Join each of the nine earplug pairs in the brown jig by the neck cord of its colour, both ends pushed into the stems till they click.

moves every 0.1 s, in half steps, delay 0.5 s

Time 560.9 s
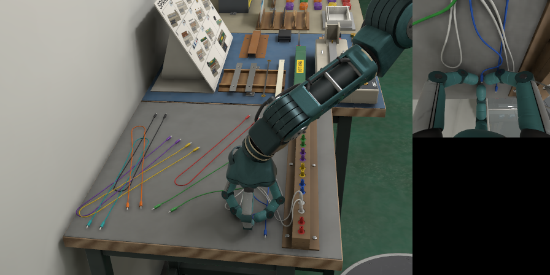C533 R513674431495597478574489434014t500485636i513508636m487508636e581583458

Rt500504501i497498501m504498500
Rt500504501i497498501m504498501
Rt500499500i500500501m501500500
Rt500502498i497498498m504498497
Rt500505497i494496496m506496496
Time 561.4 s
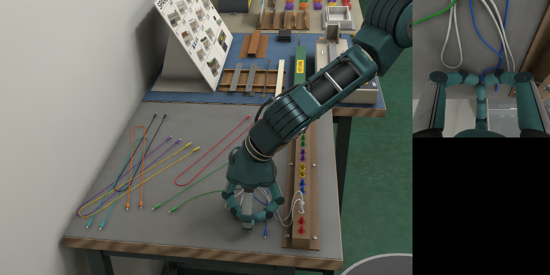C533 R513674431495597478574489434010t500487636i511507636m488507636e580583457

Rt500506497i493496495m507496495
R500504500m505497497
hold
hold
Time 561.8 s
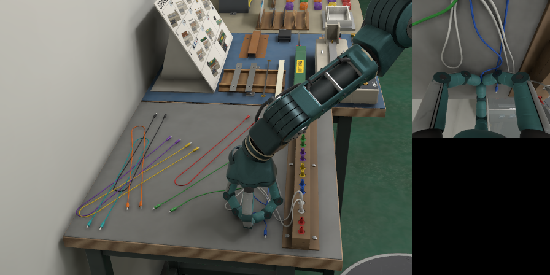C533 R513674431495597478574489434004t500490636i509505636m491505636e580583457

hold
R498500500
hold
hold
hold
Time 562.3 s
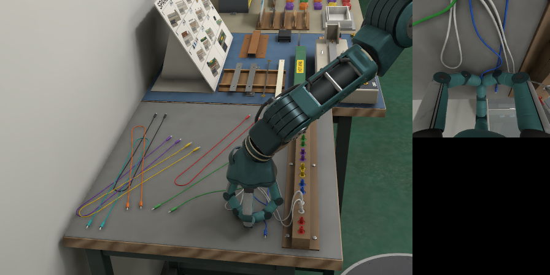C533 R513674431495597478574489434002t500491636i509505636m494503635e580583457

R502502500
hold
Rt500502498i496498497m501499498
Rt500497499i501500499m496502500
Rt500494501i504502501m493504502
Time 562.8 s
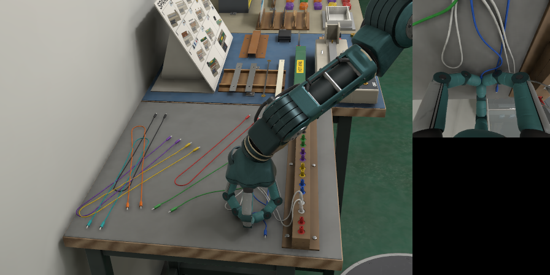C533 R513674431495597478574489434001t500491636i509505636m494503635e580583457

Ri505503501
R500500500t500495502
Ri504502502
R501504506
R501504508t500503501i499499501m503498500
Rt500504501i497498501m504498500
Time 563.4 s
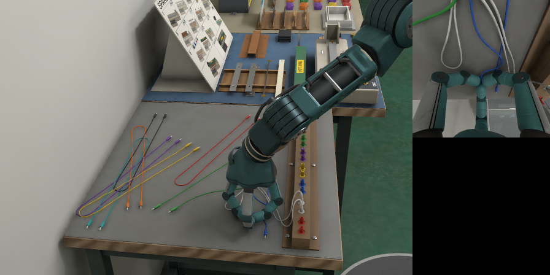C533 R513674431495597478574489434006t500488635i510506635m491505635e580583457

Rt500505501i496498501m504497500
Rt500504500i496498500m504497500
Rt500502500i498499500m504497500
R502506502t500499500i501500500m505497500
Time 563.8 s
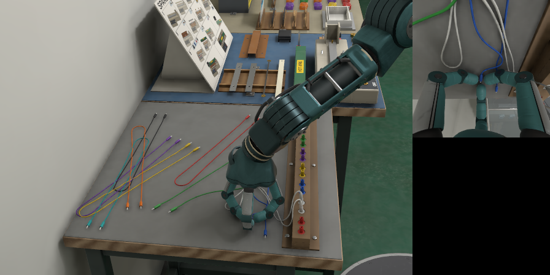C533 R513674431495597478574489434013t500485636i513507636m487507636e580583458

hold
Rm502499500
Rt500503498i497498498m502499498
Rt500505498i495497497m504498497
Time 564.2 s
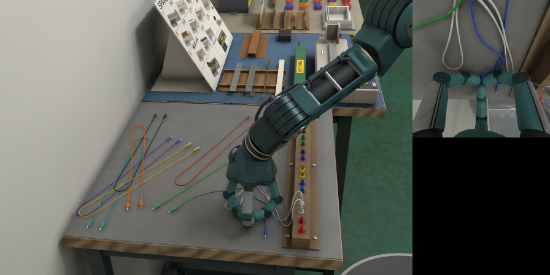C533 R513674432495597478574489434004t500490637i510506636m491505637e581583458

Rt500504498
hold
Rt500504498i495497497m505497497
Rt500504497i494497496
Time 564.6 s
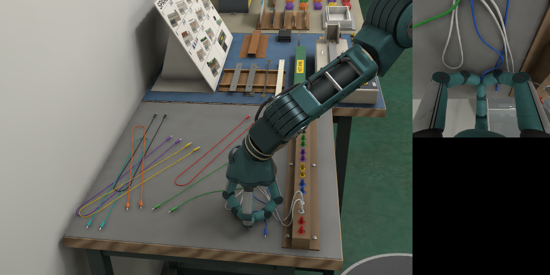C533 R513674431494597478574489434003t500489637i510506636m494503636e581584458

Rt500505497i493496496m506497496
hold
hold
R500500500
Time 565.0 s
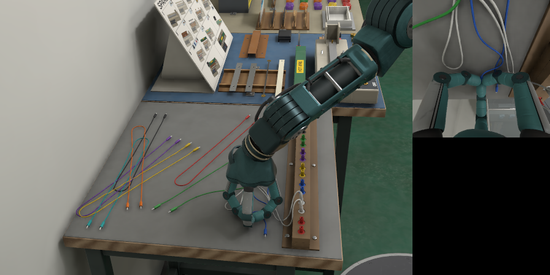C533 R513674431494597478574489434001t500490636i509505636m494503635e581584458

hold
hold
hold
R500500500
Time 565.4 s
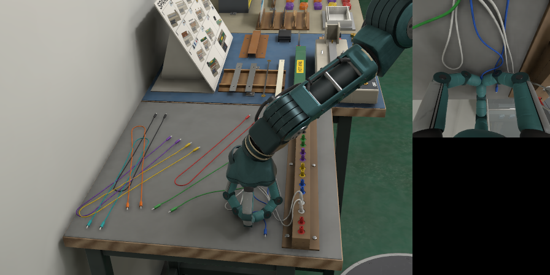C533 R513674431495597478574489434001t500491636i509505636m494503635e581584458

hold
hold
hold
Ri493496495m506496496
R500502502t500504497i495497496m504498497
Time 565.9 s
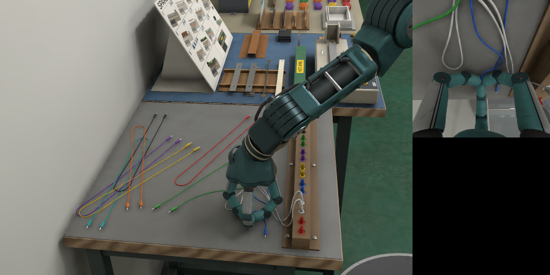C533 R513674431495597478574489434001t500491636i509505636m494503635e581584458

R500504502t500499499i499499498m499501499
R502506502t500495500i503502500m494504501
Rt500494500i504503500m492504501
Rt500495501i505503501
Rt500496502i505503502m497502501
Rt500496502
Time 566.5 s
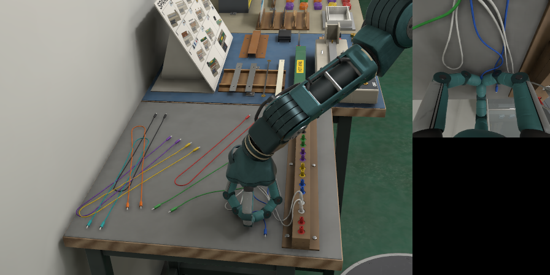C533 R513674432495597478574489434001t500490636i509505636m494503635e581584458

R500502502i504502502
R500490502t500497502i504502503
R500472502
R500458500t500501501i500500501
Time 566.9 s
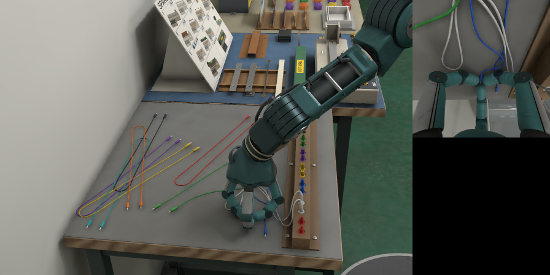C533 R513674431495597478574489434011t500486635i511507635m487507636e581583458

R502456500t500502500i498499499
R502470500t500502499
hold
hold
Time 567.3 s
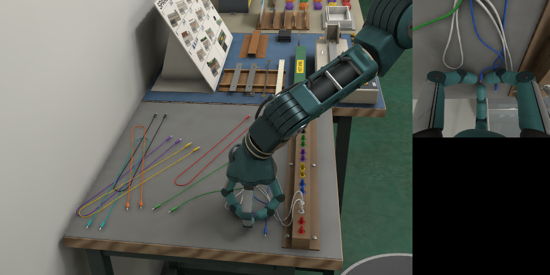C533 R513673432495597478574489434017t500483637i515509637m487508637e581584458

R498518500500506500500
R498534500500510500500
R498538500500510498500
R498530500500508500500
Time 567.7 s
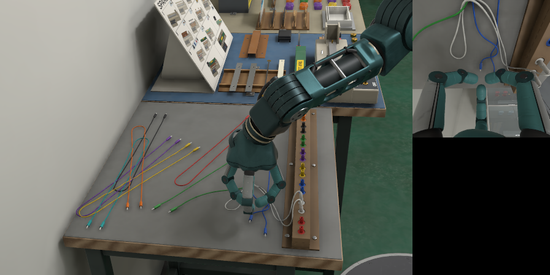C533 R514665432495597478574489434015t500484637i514508637m487508637e586586460

R500524500
R502516500
R500508500
hold
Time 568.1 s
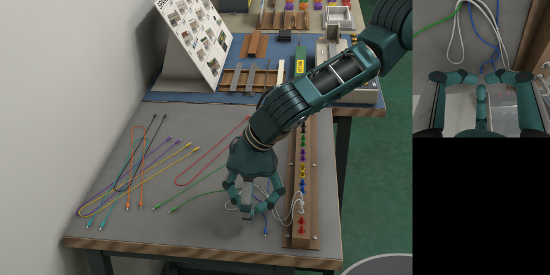C533 R513670432494597478571489431014t500485636i514508637m487508637e584585459

Ri500500501
Rt500502501i498499501m502499500
Rt500504501i497498501m504497500
Rt500504501i497498501
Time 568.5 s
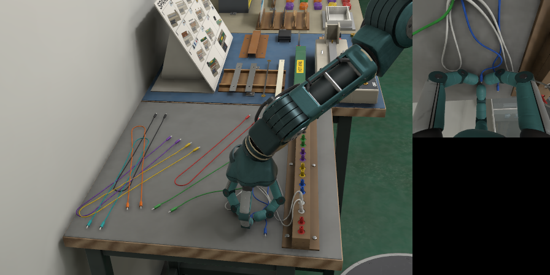C533 R513674432493597478569489429014t500485636i513508636m487508637e580583457

Rt500504501i497498501m505497500
Rt500504501i496498501m505497500
Rt500501499i498499499m503498498
Rt500504498i494497497m506496495
Rt500506496i492495494m509495492
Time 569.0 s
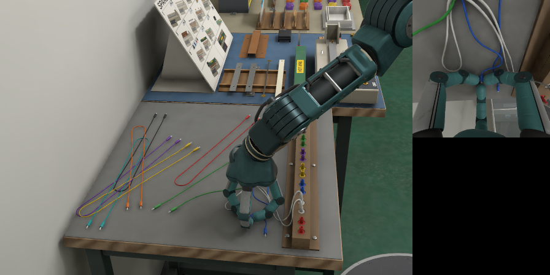C533 R513674432493597479569489429011t500486636i512507636m488507637e580583457

hold
hold
hold
hold
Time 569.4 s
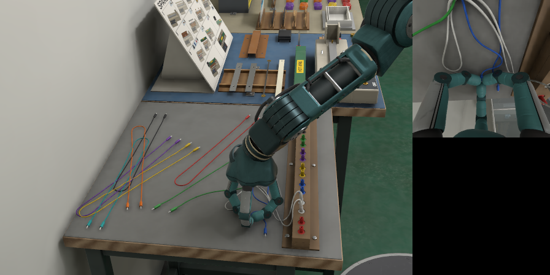C533 R513674432493597479569489429004t500490637i510506637m491505639e580583457

R498500500
hold
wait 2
R500500500
hold
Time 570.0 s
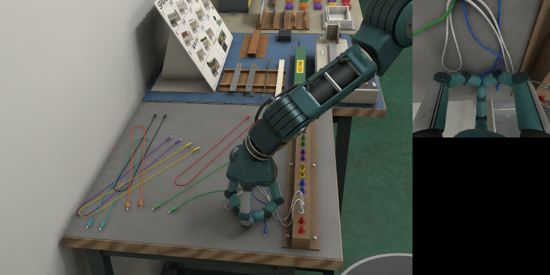C533 R513674432493597479569489429004t500491636i509505636m491505638e580583457

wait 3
Rt500504497i493496496m508496494
Rt500500499i497498498m503498496
Rt500496500i502501500m498501498
Rt500494500i504502500m496503499
Rt500494500i505503500m495503499
Rm497502500
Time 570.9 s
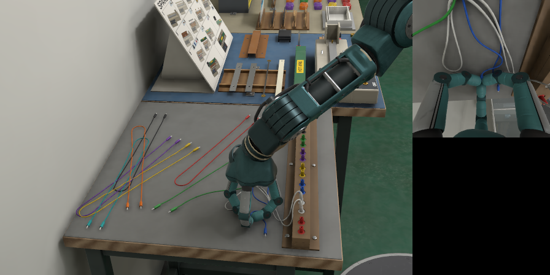C533 R513674432493597478569489429004t500491636i509505636m491505638e580583457

Rt500498501i503502501
hold
R500502500t500500501
R502504498
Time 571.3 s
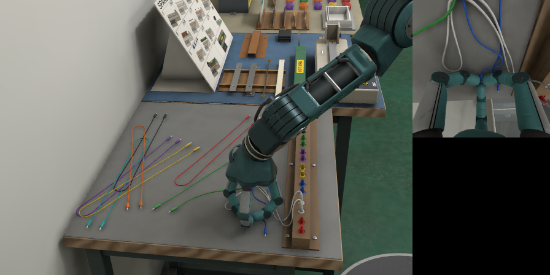C533 R513674432493597478569489429008t500487636i510506636m490506636e580583457

R502506498t500505500i497498500m504498500
hold
Rt500504500i496498500m504498500
Rt500504501i497498501m504498500
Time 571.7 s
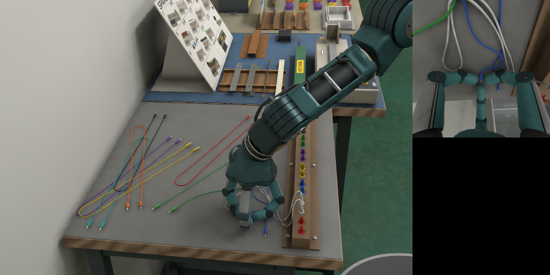C533 R513674432493597478569489429015t500484636i514508636m487508636e580583457

Ri497498501m504498500
R502504500t500499501i500500501m501500500
Rt500502498i496498498m504498497
Rt500504497i494496496m507496495
